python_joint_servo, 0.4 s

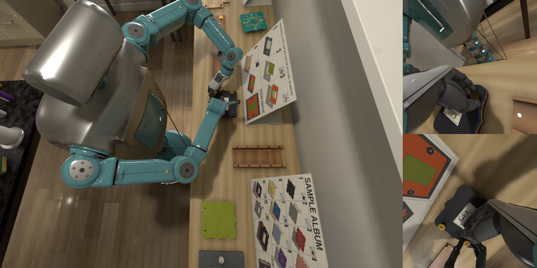R joints 65 -9 -83 73 -116 62 -16, 398 239 881, -5 92 -40, 2 -39 -92, 5, tips 16 37 125, 21 57 125, 4 57 125. L joints 72 66 -89 101 114 -73 -97, 353 289 863, 0 1 -100, 54 84 1, 21, tips 16 -28 125, 24 -64 125, 7 -65 125. Torso joints 316. Base. Camera 439 -230 1718, -12 30 -95, 98 20 -6
right.servo_j([1.139, -0.151, -1.449, 1.269, -2.016, 1.089, -0.274])
right.gripper.move(0.005)
right.move_thumb(0.016, 0.037, 0.125)
right.move_index(0.021, 0.057, 0.125)
right.move_middle(0.004, 0.057, 0.125)
left.servo_j([1.262, 1.151, -1.547, 1.766, 1.990, -1.268, -1.699])
left.gripper.move(0.021)
left.move_thumb(0.016, -0.028, 0.125)
left.move_index(0.024, -0.064, 0.125)
left.move_middle(0.007, -0.065, 0.125)
torso.move(0.316)
base.move(0.000, 0.000, 0.000)

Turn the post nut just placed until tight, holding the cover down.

right.servo_j([1.109, -0.138, -1.456, 1.259, -2.027, 1.044, -0.296])
right.gripper.move(0.014)
right.move_thumb(0.015, 0.036, 0.125)
right.move_middle(0.004, 0.073, 0.128)
left.servo_j([1.146, 1.406, -1.534, 2.031, 1.813, -0.704, -0.967])
